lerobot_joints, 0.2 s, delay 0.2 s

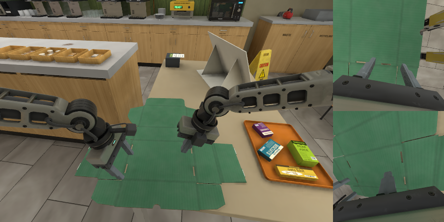R joints 99 33 -117 106 -81 50 69, 413 -61 835, 1 31 -95, -2 -95 -31, 0. L joints 105 47 -125 121 -87 49 -33, 362 131 829, 0 -28 -96, -98 18 -5, 70. Torso joints 358. Base. Head 0 40. Camera 125 0 1241, 77 0 -64, 0 -100 0
{"right_j1.pos": 99.1, "right_j2.pos": 33.3, "right_j3.pos": -116.5, "right_j4.pos": 106.5, "right_j5.pos": -81.5, "right_j6.pos": 50.3, "right_j7.pos": 68.6, "right_grip.pos": 0, "left_j1.pos": 104.7, "left_j2.pos": 47.0, "left_j3.pos": -125.0, "left_j4.pos": 120.6, "left_j5.pos": -86.6, "left_j6.pos": 48.8, "left_j7.pos": -33.2, "left_grip.pos": 64, "t1.pos": 358.4, "forward.pos": 0.0, "left.pos": 0.0, "turn_left.pos": 0.0, "pan.pos": 0.1, "tilt.pos": 39.9}

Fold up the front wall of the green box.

{"right_j1.pos": 97.4, "right_j2.pos": 31.6, "right_j3.pos": -117.7, "right_j4.pos": 105.9, "right_j5.pos": -84.1, "right_j6.pos": 48.2, "right_j7.pos": 71.8, "right_grip.pos": 2, "left_j1.pos": 109.2, "left_j2.pos": 43.8, "left_j3.pos": -125.5, "left_j4.pos": 139.2, "left_j5.pos": -105.1, "left_j6.pos": 62.4, "left_j7.pos": 1.5, "left_grip.pos": 64, "t1.pos": 358.1, "forward.pos": 0.0, "left.pos": 0.0, "turn_left.pos": 0.0, "pan.pos": 0.0, "tilt.pos": 39.9}
